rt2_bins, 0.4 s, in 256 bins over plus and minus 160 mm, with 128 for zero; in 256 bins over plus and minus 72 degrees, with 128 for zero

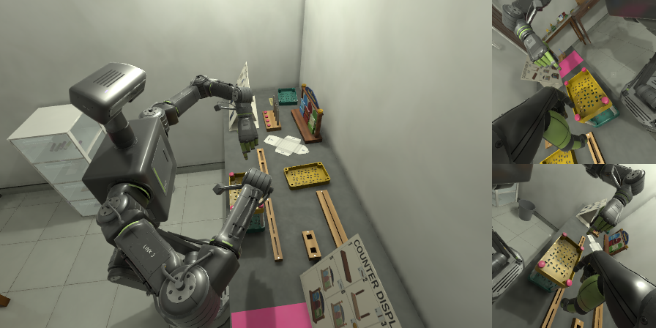R 384 -96 260, 0 -1 -100, -1 100 -1, 39, tips 15 9 125, 15 84 126, 6 44 74, -10 41 66, -21 39 59. L 383 159 258, 0 0 -100, -1 100 0, 40, tips 15 -9 124, 15 -84 125, 6 -44 74, -10 -40 66, -22 -39 59. Base. Camera 379 -614 925, 0 72 -69, 99 -8 -8

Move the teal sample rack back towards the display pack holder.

1 128 128 128 128 128 128 150 128 128 128 128 128 128 128 128 128 128 128 128 128 128 128 128 128 128 128 128 128 148 128 128 128 128 128 128 128 128 128 128 128 128 128 128 128 128 128 128
